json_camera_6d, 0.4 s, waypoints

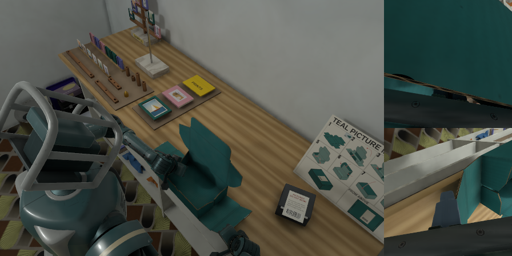R 121 389 1057, -17 17 97, -58 -81 4, 0. L -47 170 1299, 32 16 93, -85 -38 36, 2. Base. Camera 1941, 0 -68 -73
{"right": {"position": [0.121, 0.389, 1.057], "rotation": [-0.796, 0.556, -0.239, -0.580, -0.814, 0.037], "gripper": 0.000}, "left": {"position": [-0.047, 0.170, 1.299], "rotation": [-0.416, 0.909, -0.018, -0.852, -0.383, 0.356], "gripper": 0.002}, "base": [0.000, 0.000, 0.000]}

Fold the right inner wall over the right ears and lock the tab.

{"right": {"position": [0.115, 0.305, 1.063], "rotation": [-0.799, 0.574, -0.178, -0.574, -0.817, -0.060], "gripper": 0.015}, "left": {"position": [-0.047, 0.174, 1.303], "rotation": [-0.414, 0.910, -0.014, -0.848, -0.380, 0.370], "gripper": 0.004}, "base": [0.000, 0.000, 0.000]}
